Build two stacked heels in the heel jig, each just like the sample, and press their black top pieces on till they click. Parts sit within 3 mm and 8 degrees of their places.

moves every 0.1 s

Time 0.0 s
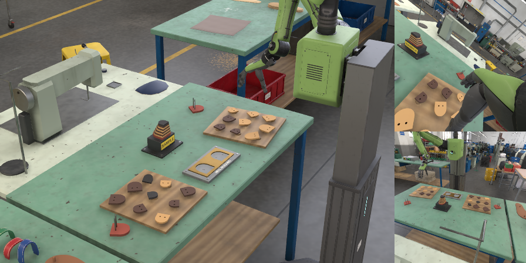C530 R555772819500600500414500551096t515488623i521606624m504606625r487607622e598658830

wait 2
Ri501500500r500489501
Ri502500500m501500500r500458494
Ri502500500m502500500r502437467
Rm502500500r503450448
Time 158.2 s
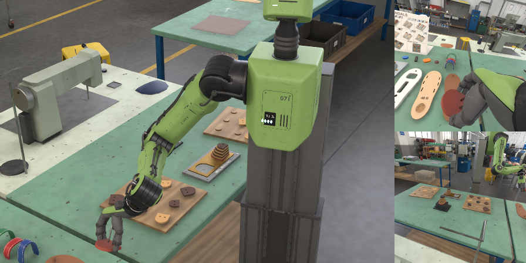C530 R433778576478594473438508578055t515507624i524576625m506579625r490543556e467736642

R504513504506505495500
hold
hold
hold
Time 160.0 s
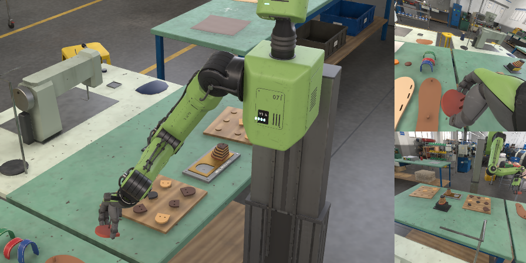C530 R429782600478596482457507590055t514507624i524576625m506579625r490543556e473738653

B499500429
B499500425
B499500423
B499500423
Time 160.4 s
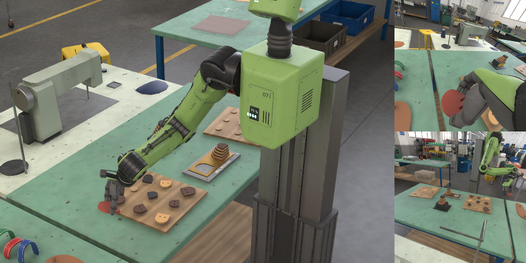C530 R428782630474596488478507597055t514507624i524576625m506579625r490543556e483738672

B499500426
B499500430
B499500438
B499500446
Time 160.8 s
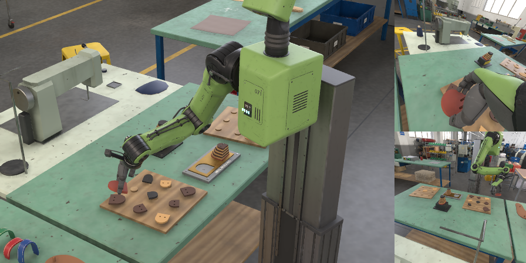C530 R433782657472596493498507600055t514507624i524576625m506579625r490543556e496738687

B500500457
B500500468
B500500480
R500499499 B498500491
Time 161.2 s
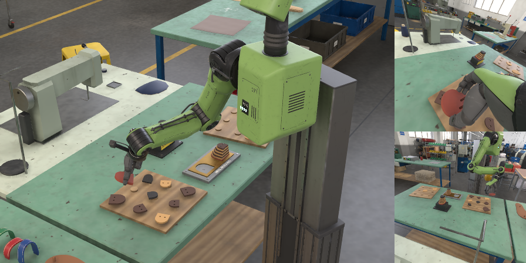C530 R436782668472596495507507600055t514507624i524576625m506579625r490543556e503738693

R500499499 B491500492
R500499499 B479500482
B466501468
B454502457
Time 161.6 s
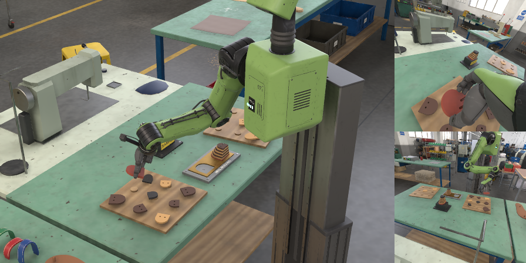C530 R448782681472596498514507599055t514507624i524576625m507579625r490543556e514738700

R505499504 B445503449
B440503446
B438503445
B441503446
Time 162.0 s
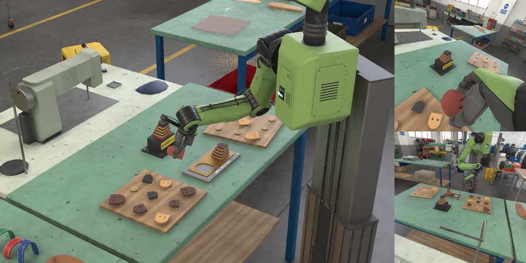C530 R484782711471596502530507595055t514507624i524576625m506579625r490543556e549738718

B446503450
B455502460
B467501471
R497500498 B481501483
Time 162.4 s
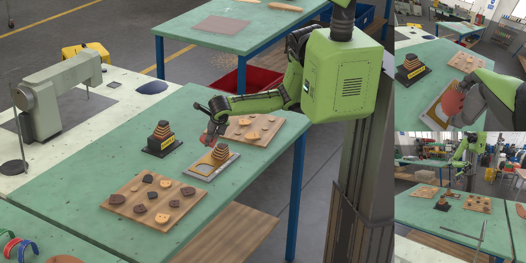C530 R510782728471596505540507591055t514507624i524576625m506579625r490543556e579738729

R495500497
hold
hold
hold
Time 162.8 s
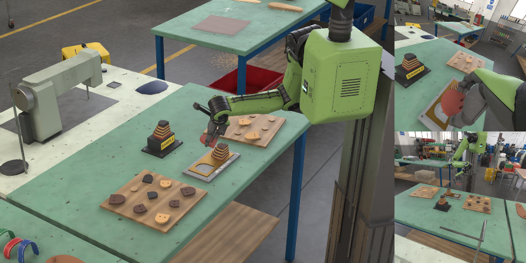C530 R509782728472596505541507591055t514507624i524576625m507579625r490543556e581738729

hold
hold
hold
hold
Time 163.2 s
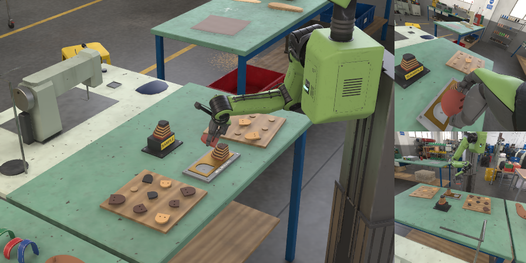C530 R510782728472596505541507591055t514507624i524576625m507579625r490543556e581738729

hold
Rt502517499i499493499
R499502502500501499500
R494509507500504497500
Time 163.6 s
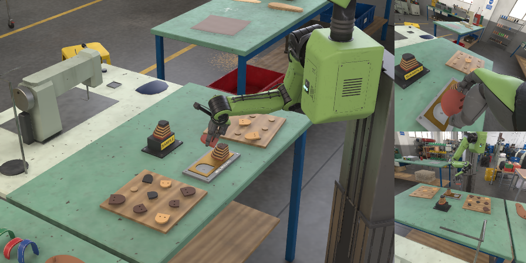C530 R510783729473596506542506590055t515507624i524576625m506579625r490543556e581738729

R487518512500507493500
R481528518499511488500
R481535518498514485500
R488538512495514483500
